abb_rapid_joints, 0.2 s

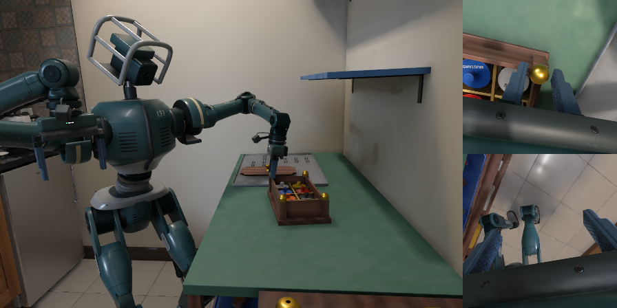R joints 115 62 -86 113 -68 109 -125, 372 -272 270, 0 0 -100, 0 -100 0, 110. L joints 49 104 -57 120 103 -82 71, 280 429 91, -10 -13 -99, -81 59 0, 33. Torso joints 310. Base. Camera 1141 -403 443, -78 58 -22, 60 79 -5
T_ROB_R: MoveAbsJ [114.8,62.2,-85.8,113.5,-68.0,108.8,-124.5], vmax, fine, tool0;
T_ROB_R: g_MoveTo 110.0;
T_ROB_L: MoveAbsJ [49.3,103.6,-57.2,120.4,103.1,-82.3,71.3], vmax, fine, tool0;
T_ROB_L: g_MoveTo 32.7;
Set_torso [309.8];
Set_base [0.0,0.0,0.0];

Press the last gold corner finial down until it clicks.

T_ROB_R: MoveAbsJ [114.7,62.2,-85.8,113.6,-68.1,108.7,-124.5], vmax, fine, tool0;
T_ROB_L: MoveAbsJ [53.3,103.2,-58.1,120.0,103.8,-85.5,71.5], vmax, fine, tool0;
T_ROB_L: g_MoveTo 11.7;
Set_torso [310.6];
